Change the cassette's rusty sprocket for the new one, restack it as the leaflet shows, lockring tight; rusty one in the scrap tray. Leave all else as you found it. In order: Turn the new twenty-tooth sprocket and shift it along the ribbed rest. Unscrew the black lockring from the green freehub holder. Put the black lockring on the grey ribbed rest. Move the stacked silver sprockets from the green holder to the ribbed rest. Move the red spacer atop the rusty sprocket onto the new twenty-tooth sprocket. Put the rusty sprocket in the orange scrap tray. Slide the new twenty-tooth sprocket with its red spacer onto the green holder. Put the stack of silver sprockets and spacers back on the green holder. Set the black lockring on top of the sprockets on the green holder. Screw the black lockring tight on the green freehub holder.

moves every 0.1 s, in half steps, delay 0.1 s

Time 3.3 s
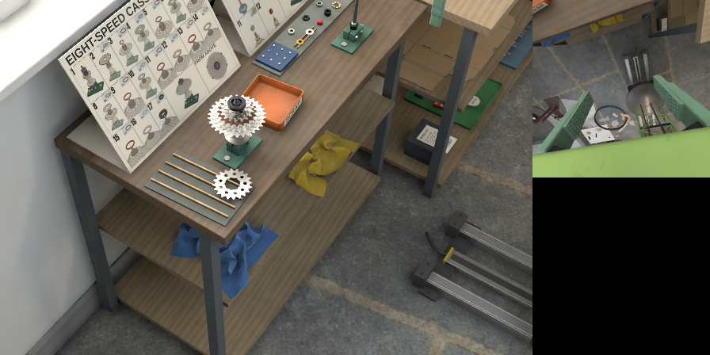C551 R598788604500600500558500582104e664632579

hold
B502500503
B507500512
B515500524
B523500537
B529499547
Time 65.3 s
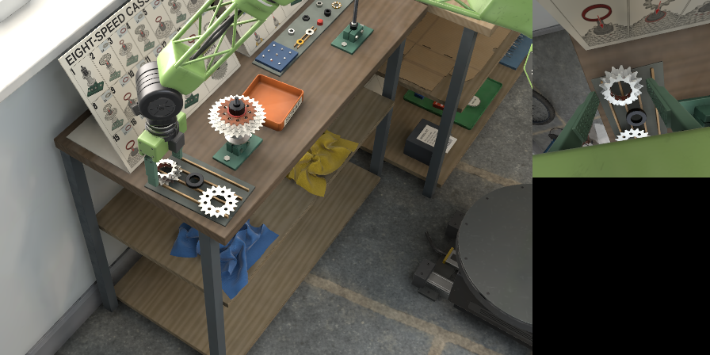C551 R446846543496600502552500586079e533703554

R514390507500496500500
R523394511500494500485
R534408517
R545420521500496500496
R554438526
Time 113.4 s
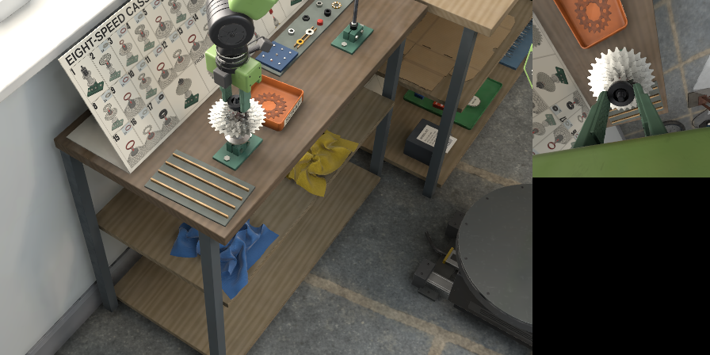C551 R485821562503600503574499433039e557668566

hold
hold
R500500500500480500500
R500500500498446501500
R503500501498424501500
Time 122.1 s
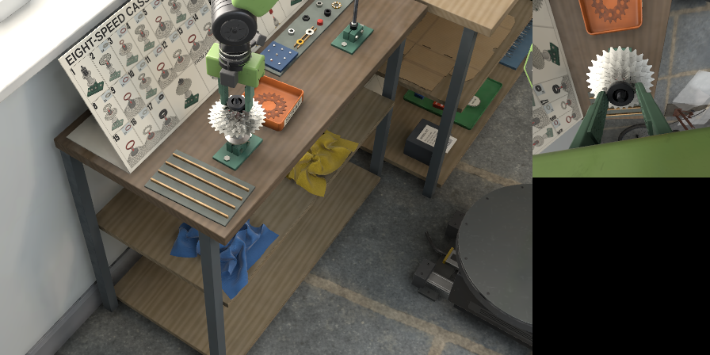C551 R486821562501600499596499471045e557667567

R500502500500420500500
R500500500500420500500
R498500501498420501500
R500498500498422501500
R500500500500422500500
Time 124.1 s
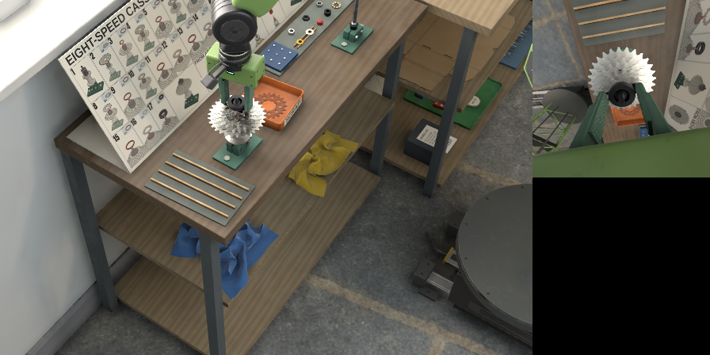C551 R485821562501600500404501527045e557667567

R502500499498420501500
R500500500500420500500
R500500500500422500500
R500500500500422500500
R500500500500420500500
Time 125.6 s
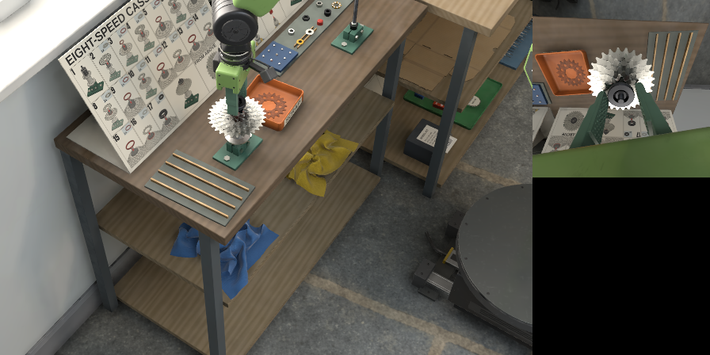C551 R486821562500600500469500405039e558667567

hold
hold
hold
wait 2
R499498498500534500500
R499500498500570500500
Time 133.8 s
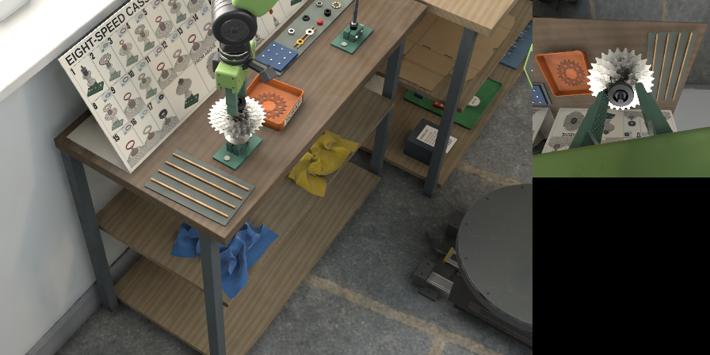C551 R486821562501600499468500405045e558667567

hold
hold
hold
hold
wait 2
R499498498500534500500
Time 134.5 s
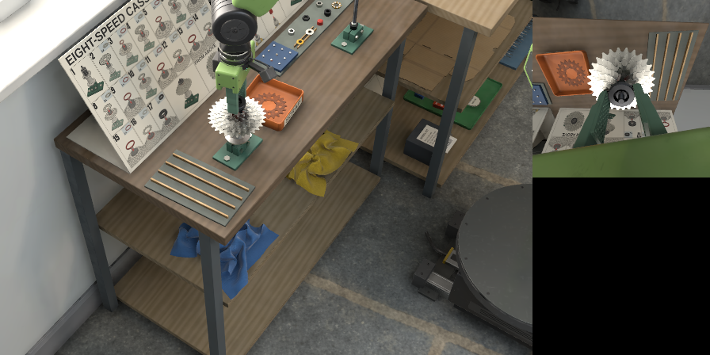C551 R486821562501600500468500405038e557667567

R499498498500568500500
R499498498500580500500
R499498498500582500500
R499498498500582500500
R500498500500582500500
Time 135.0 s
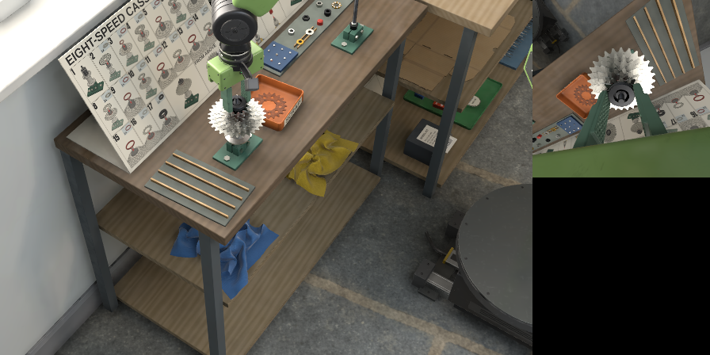C551 R485821562500600499414500449038e558667568

R500498500502582499500
R500498500502580499500
R500498500499580498500
R502500499499580498500
R502500499500580500500
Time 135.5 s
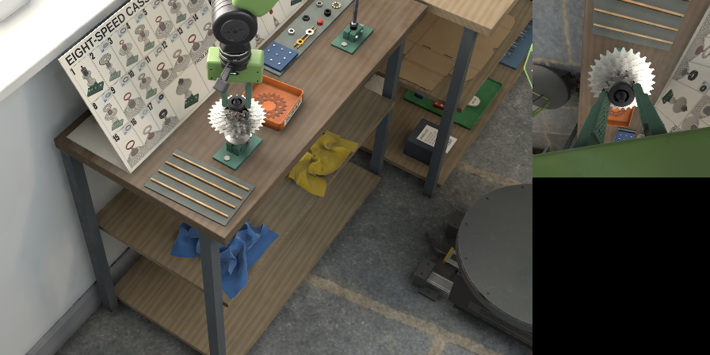C551 R485821562500600500403500524038e558667567

R502498499500580500500
R502498499499580498500
R502498499499580498500
R502500499499580498500
R502500499499580498500
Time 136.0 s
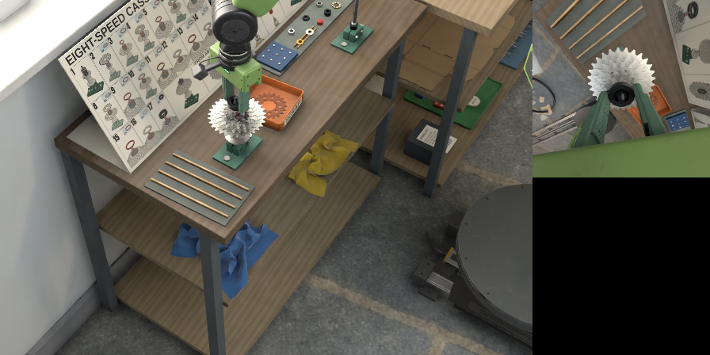C551 R485821562500600500447500585038e558667567

R502500499499580498500
R502500499499580498500
R502500499499580498500
R502498499499580498500
R502498499499580498500
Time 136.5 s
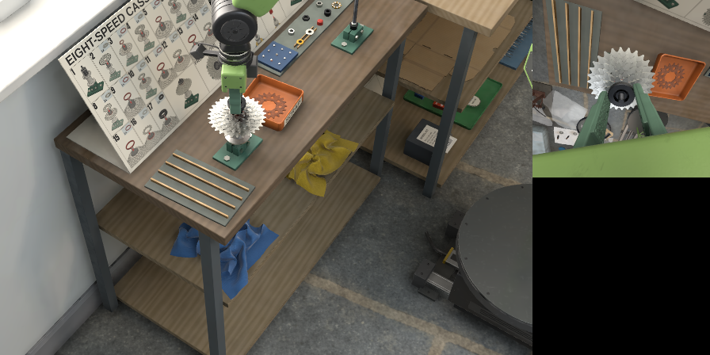C551 R485821563500600500521500598038e557667568

R501498497500580500500
R501500497500580500500
R501500497499580498500
R501500497499580498500
R501500497500580500500
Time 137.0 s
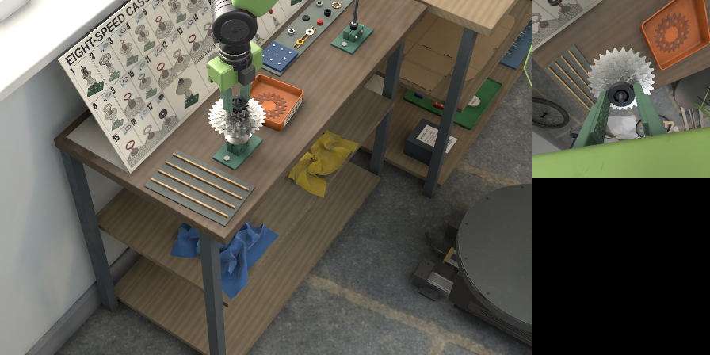C551 R485821563500600500583500556038e557667568

R501500497500578500500
R501498497499578498500
R501498497499580498500
R501498497500580500500
R501500497499580498500
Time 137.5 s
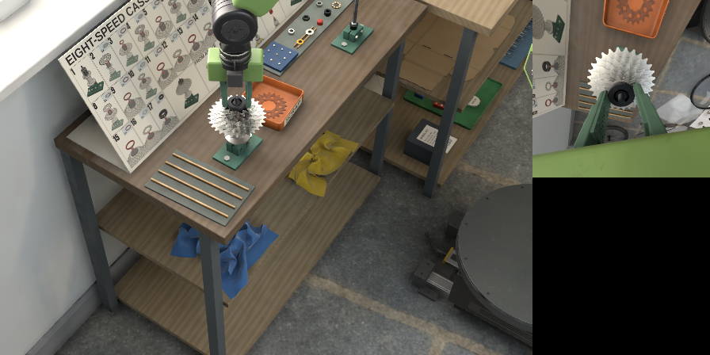C551 R485821563500600500600500491038e557667568

R500500496499580498500
R501498497500580500500
R501498497500570500510
R501498497499540498506
hold
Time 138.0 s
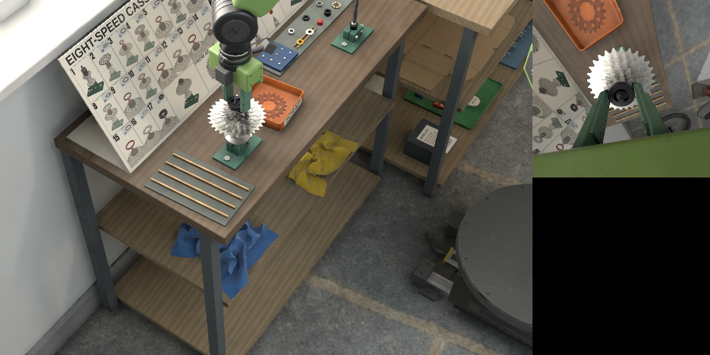C551 R486821562500600500570500429044e557667567

hold
R500502500500490500500
R500502500500460500500
R500500500498430501500
R500498500498420501500
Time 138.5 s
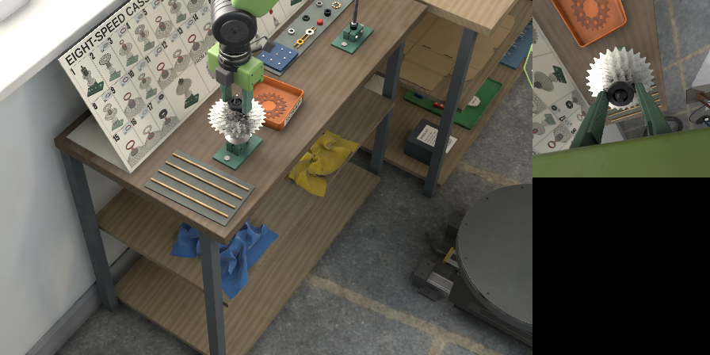C551 R486821562501600500582499443044e557668567

R500500500501420502500
R499500498501420502500
R500500500500420500500
R499500503500422500500
R498500501500422500500
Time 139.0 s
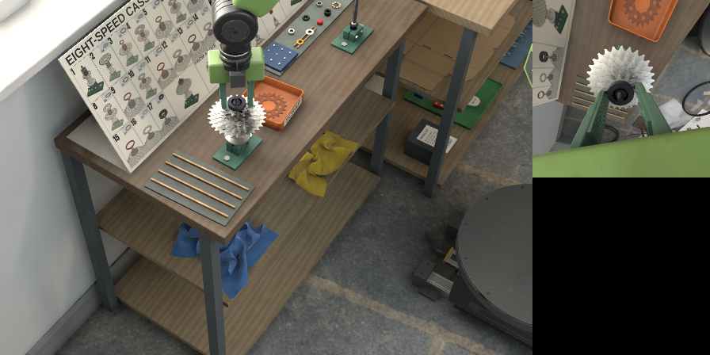C551 R486821562500600500599500517044e558667567

R500500500500420500500
R500500500500420500500
R500500500500420500500
R500498500498420501500
R500500500498420501500
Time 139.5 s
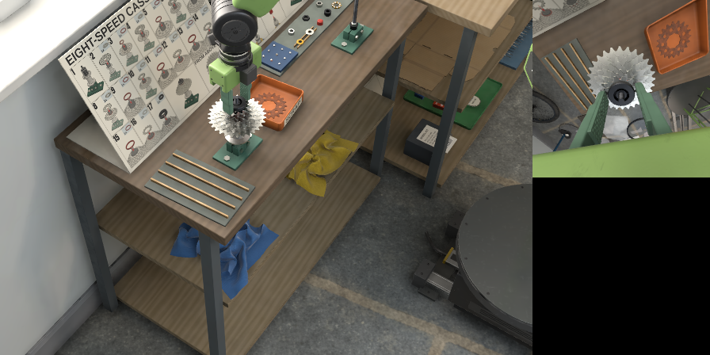C551 R485821562500600499552500585044e558667567

R500500500500420500500
R499500498500420500500
R500500500500420500500
R501500502500420500500
R500500500500422500500
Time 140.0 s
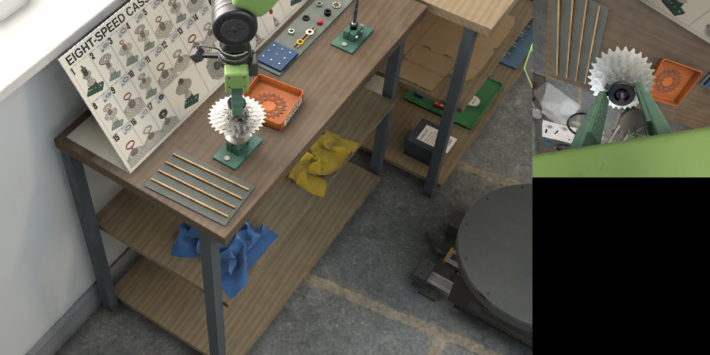C551 R485821562500600499478501598044e557667568

R500500500500422500500
R500500500500420500500
R500500500500420500500
R500500500500420500500
R500500500500420500500
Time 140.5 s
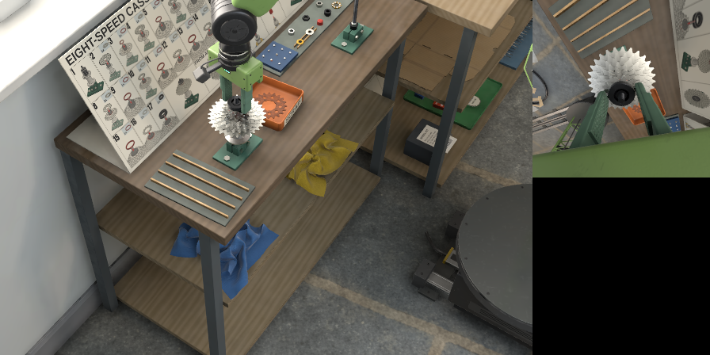C551 R485821562501600500417501555044e557667567

R500500500498420501500
R500500500498420501500
R500500500501420502500
R499500498501422502500
R500498500500422500500
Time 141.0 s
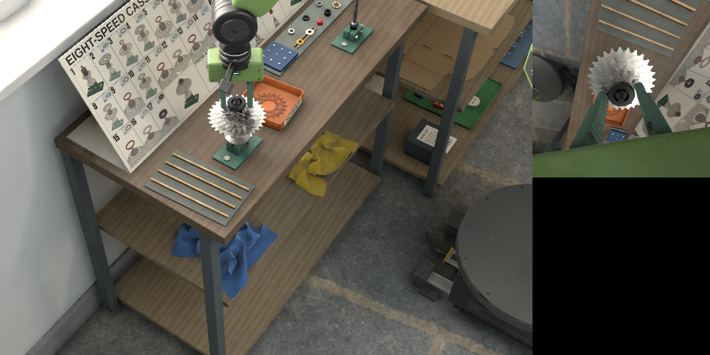C551 R485821562500600500402500482044e558667567

R500500500500420500500
R500500500500420500500
R500500500500420500500
R500500500500420500500
R500500500500420500500
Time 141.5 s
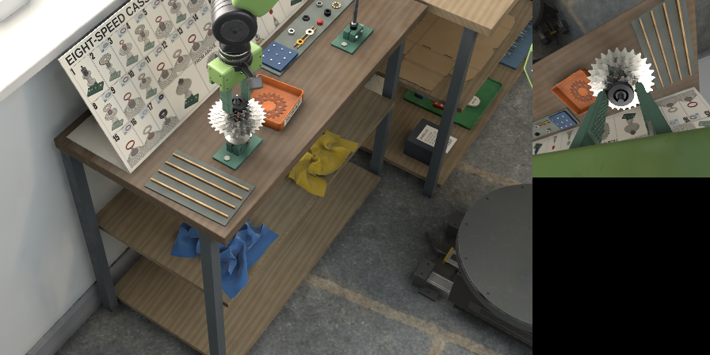C551 R485821562500600500436500423044e557667567

R500500500498436501500
R500500500498468501500
hold
hold
R500500500500502500484
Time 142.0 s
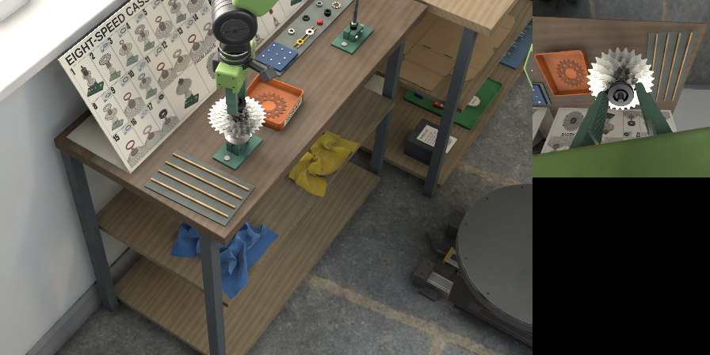C551 R485821562500600499469499405044e558667567

hold
hold
hold
hold
hold
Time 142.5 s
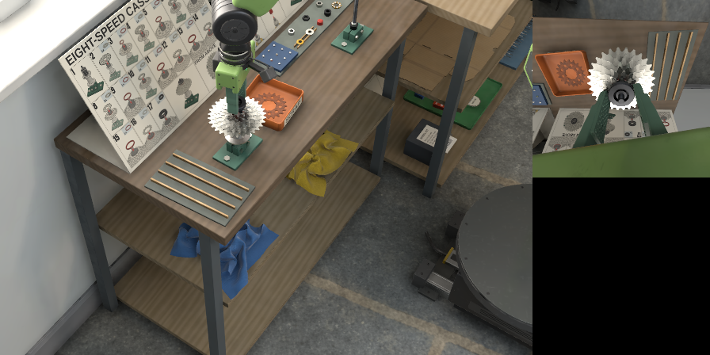C551 R486821562500600499468499405039e558667568

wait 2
R499498498500534500500
R499498498500568500500
R499498498502580499500
R499498498502582499500
R499498498500584500500
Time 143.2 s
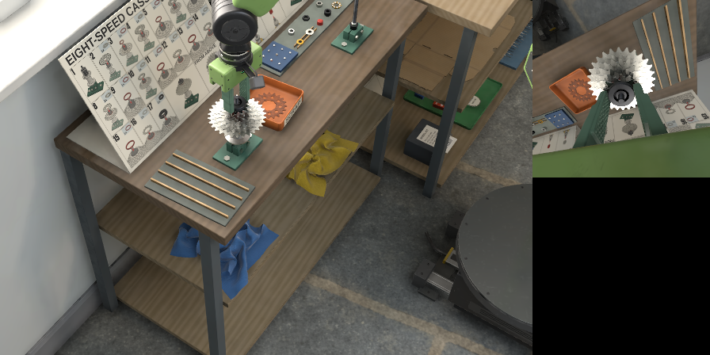C551 R485821562500600500423500437039e558667567

R500498500499584498500
R500498500499582498500
R500498500502582499500
R502498499502582499500
R501498497499580498500
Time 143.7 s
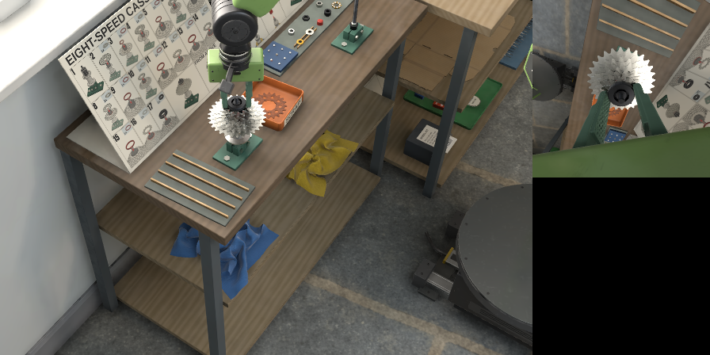C551 R485821562500600500400500503039e558667567

R502498499499580498500
R502498499499582498500
R502498499499582498500
R502498499499582498500
R502498499499582498500
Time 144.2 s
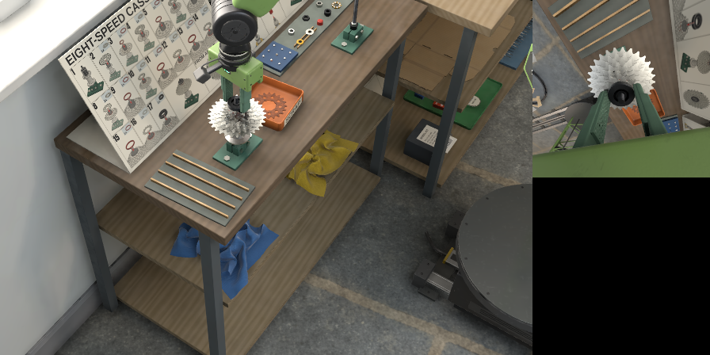C551 R485821562500600500437500578039e558667567

R502498499499582498500
R502500499499580498500
R502500499499580498500
R502500499499582498500
R501498497500582500500
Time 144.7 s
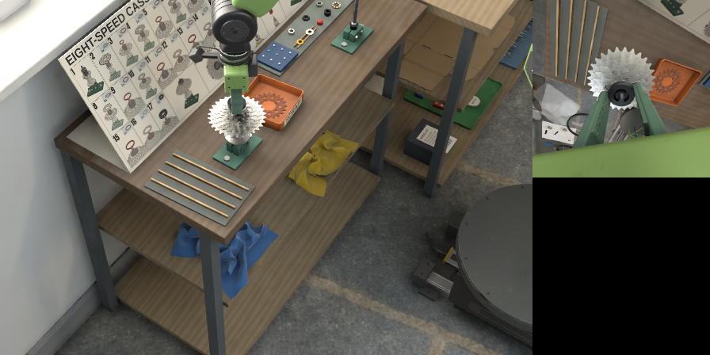C551 R485821562500600500510500600039e557667567

R501498497500582500500
R501498497499582498500
R502498499499580498500
R501498497500566500500
R501498497500544500500
